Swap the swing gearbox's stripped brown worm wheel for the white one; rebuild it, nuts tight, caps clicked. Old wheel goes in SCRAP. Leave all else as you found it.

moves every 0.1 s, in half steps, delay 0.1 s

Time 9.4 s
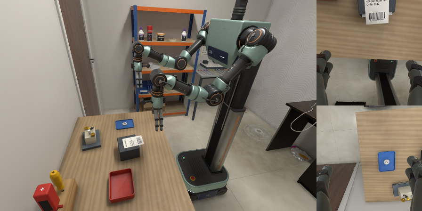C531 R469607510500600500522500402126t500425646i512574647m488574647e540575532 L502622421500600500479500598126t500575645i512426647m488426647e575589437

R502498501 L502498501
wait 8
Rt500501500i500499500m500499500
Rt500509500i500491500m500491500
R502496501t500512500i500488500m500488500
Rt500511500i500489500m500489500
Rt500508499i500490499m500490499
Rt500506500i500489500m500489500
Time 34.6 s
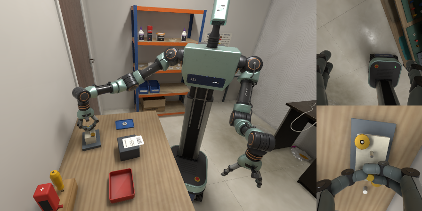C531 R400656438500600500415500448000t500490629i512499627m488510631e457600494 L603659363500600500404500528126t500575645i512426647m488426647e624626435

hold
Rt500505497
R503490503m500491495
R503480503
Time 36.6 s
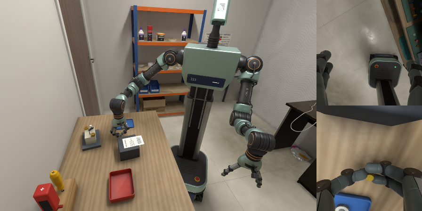C531 R446676445500600500415500448000t500489630i512502628m488510632e468616522 L603659363500600500404500528126t500575645i512426647m488426647e624626435

R503522503
hold
hold
R502498501
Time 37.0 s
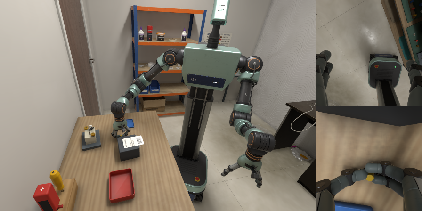C531 R446680445500600500415500448000t500489630i512502628m488510632e469618522 L603659363500600500404500528126t500575645i512426647m488426647e624626435

R502498501
Rt500502499m500495498
Rt500501500m500499500
Rt500499500i500502500m500501500
Rt500497500i500503500m500503500
Rt500496499i500505500m500504499
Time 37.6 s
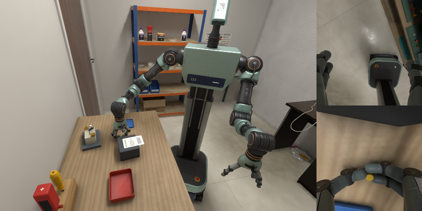C531 R446680445500600500415500448003t500488630i512503628m488512632e470618522 L603659363500600500404500528126t500575645i512426647m488426647e624626435

Rt500492500i500512501m500508499
Rt500492500i500514502m500508499
Rt500495500i500512502m500505499
hold
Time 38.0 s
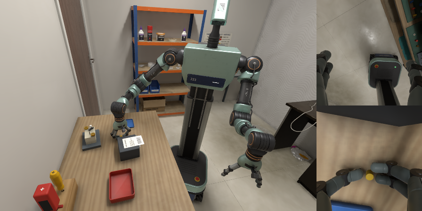C531 R446680445500600500415500448021t500480630i512515629m488519631e470618522 L603659363500600500404500528126t500575645i512426647m488426647e624626435

hold
hold
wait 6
R499498502
hold
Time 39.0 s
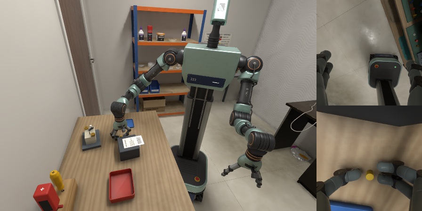C531 R446680445500600500415500448024t500479630i512519630m488520630e470618521 L603659363500600500404500528126t500575645i512426647m488426647e624626435

hold
hold
R502484501t500499500i500502501m500501500
R502472501
R502462501
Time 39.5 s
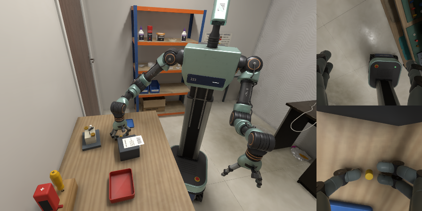C531 R446678445500600500415500448025t500478630i512520630m488520630e468616522 L603659363500600500404500528126t500575645i512426647m488426647e624626435

R500456500
R483446494500496500500
R461436484500492500500
R437430475500486500500
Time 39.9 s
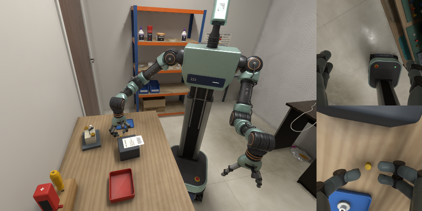C531 R444669444500600500416500446026t500478630i512521631m488521631e463611520 L603659363500600500404500528126t500575645i512426647m488426647e624626435

R422432468500484500500
R413436465500480500500
R413442465500480500500
R411452464499484502500
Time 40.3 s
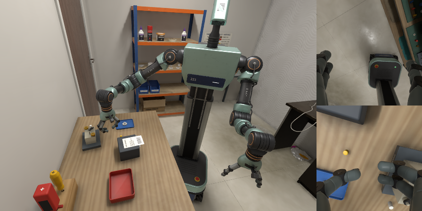C531 R426655437501600500423501436026t500478630i512521631m488521631e459607507 L603659363500600500404500528126t500575645i512426647m488426647e624626435

R417468466499492502500
R437492473499496502500
R461512484501496503500
R483514494
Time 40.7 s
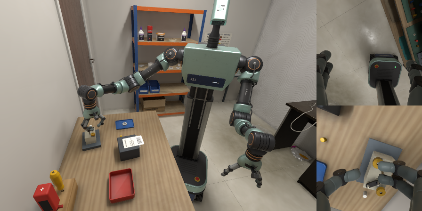C531 R411651431502600500427501431026t500478630i512521631m488521631e460603492 L603659363500600500404500528126t500575645i512426647m488426647e624626435

hold
hold
hold
hold
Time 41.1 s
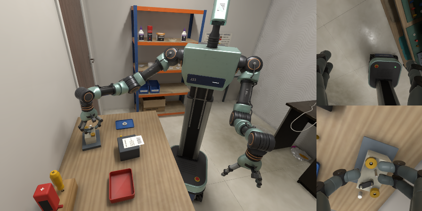C531 R409652430500600500428501431026t500478630i512521631m488521631e460603491 L603659363500600500404500528126t500575645i512426647m488426647e624626435

hold
Rt500494506i500506506m500506506
Rt500479515i500522515m500522515
Rt500464517i500540516m500541517
Rt500459510i500544509m500545509
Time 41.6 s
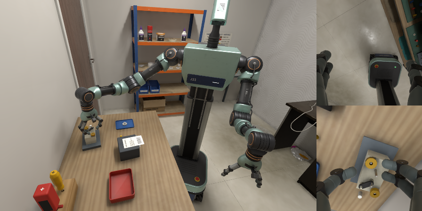C531 R409653430500600500428500431068t500458644i512542646m488542646e460603491 L603659363500600500404500528126t500575645i512426647m488426647e624626435

Ri500531501
Rt500481498i500515498m500515498
Rt500491498
hold
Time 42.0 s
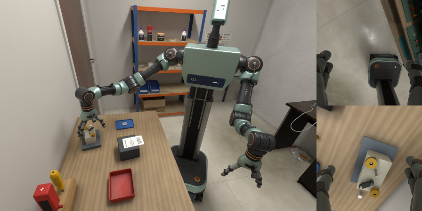C531 R409653430500600500428500431126t500426646i512573647m488574647e460603491 L603659363500600500404500528126t500575645i512426647m488426647e624626435

Rt500501499i500500499m500501499
Rt500501500i500493502m500494502
Rt500519506i500485504m500485504
Rt500519506i500485504m500485504
Rt500519505i500485503m500485503
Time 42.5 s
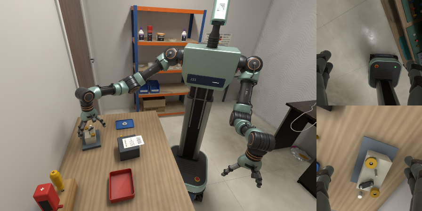C531 R409653430500600500428500431113t500435649i512564649m488565649e460603491 L603659363500600500404500528126t500575645i512426647m488426647e624626435

Rt500520503i500484502m500484502
Rt500520503i500484502m500484502
Rt500520501i500484501m500484501
Rt500520500i500485500m500484500
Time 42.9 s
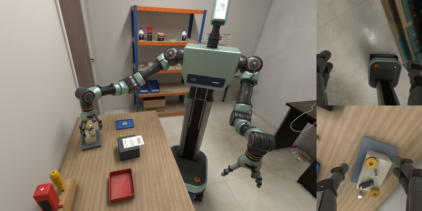C531 R409653430500600500428500431070t500459654i512545652m488547652e460603491 L603659363500600500404500528126t500575645i512426647m488426647e624626435

Rt500516498i500485499m500485499
Rt500514498i500485499m500485499
Rt500511497i500485498m500485498
Rt500509496i500485497m500485497
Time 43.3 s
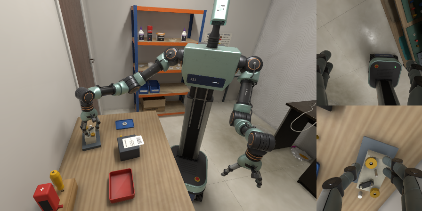C531 R409653430500600500428500431032t500479652i512527651m488529651e460603491 L603659363500600500404500528126t500575645i512426647m488426647e624626435

R504498501500508500500t500507496i500485496m500485496
R504504501500548500500t500507496i500486496m500486496
R504508499500590500500t500507496i500490497m500489497
R505506498500612500500m500493498
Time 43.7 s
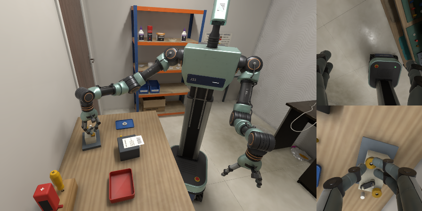C531 R409653430500600500414501449005t500489647i512510647m488511647e460603490 L603659363500600500404500528126t500575645i512426647m488426647e624626435

R505500498499616502500i500498499
R503498497499618502500i500499499
R501498498500616500500
R501496498500620500500
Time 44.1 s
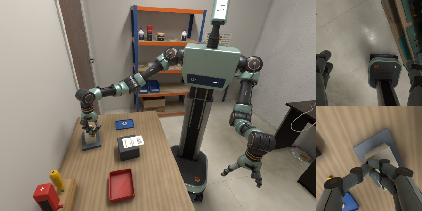C531 R409654429500600500404500529000t500492645i512506646m488506646e461603489 L603659363500600500404500528126t500575645i512426647m488426647e624626435

R501496498500624500500
R501498498500624500500
R498498499500622500500
R497496501499624502500
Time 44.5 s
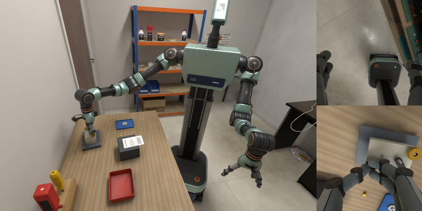C531 R409654428501600500461500592000t500493645i512506645m488506646e461603488 L603659363500600500404500528126t500575645i512426647m488426647e624626435

R497498501499620502500
R501504503500554500500
R506512502500462500500
R508512503500400500500
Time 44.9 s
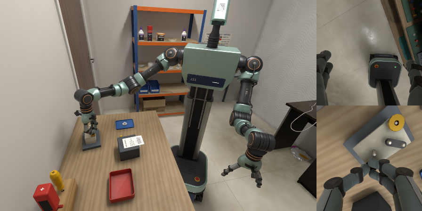C531 R408655428500600500515500599000t500493645i512506645m488506646e461603488 L603659363500600500404500528126t500575645i512426647m488426647e624626435

R508508503500380500500
R508508503500376500500t500500499m500504501
R508508503500376500500i500501502m500505502
R507508505501376498500m500507502
